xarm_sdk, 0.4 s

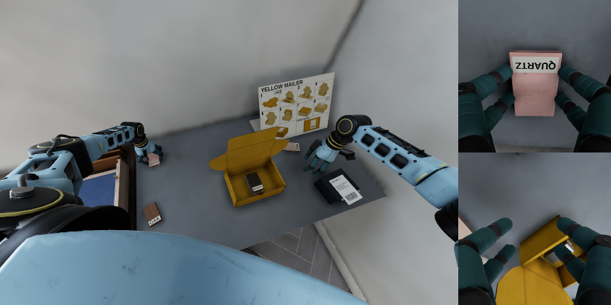R 525 -203 959, -11 17 -98, -99 8 13, 48, tips 19 -32 131, 19 32 131, -19 32 131, -19 -32 131. L 432 520 815, 0 0 -100, -62 78 0, 48, tips 19 33 131, 19 -32 131, -19 -32 131, -19 33 131. Base. Camera 122 21 1548, 52 15 -84, 28 -96 0
right.set_servo_cartesian([524.7, -203.5, 959.4, 172.5, 9.0, -95.9])
right.set_gripper_position(368)
right.move_thumb(18.6, -32.3, 131.1)
right.move_index(18.6, 32.2, 131.2)
right.move_middle(-18.6, 32.3, 131.0)
right.move_ring(-18.6, -32.1, 131.4)
left.set_servo_cartesian([431.9, 519.9, 815.4, -180.0, -0.3, -141.7])
left.set_gripper_position(368)
left.move_thumb(18.6, 32.9, 130.6)
left.move_index(18.6, -31.7, 130.9)
left.move_middle(-18.6, -31.8, 131.0)
left.move_ring(-18.6, 32.8, 131.0)
base.move(0.0, 0.0, 0.0)

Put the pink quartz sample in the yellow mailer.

right.set_servo_cartesian([524.5, -203.7, 959.5, 172.5, 9.1, -95.9])
right.set_gripper_position(369)
right.move_index(18.6, 32.6, 131.1)
right.move_middle(-18.6, 32.4, 131.0)
right.move_ring(-18.6, -32.2, 131.4)
left.set_servo_cartesian([430.9, 519.7, 830.6, -180.0, -0.3, -141.7])
left.set_gripper_position(254)
left.move_thumb(18.6, 19.2, 128.0)
left.move_index(18.6, -8.4, 125.0)
left.move_middle(-18.6, -7.6, 124.3)
left.move_ring(-18.6, 8.9, 124.9)
base.move(0.0, -0.3, 0.0)
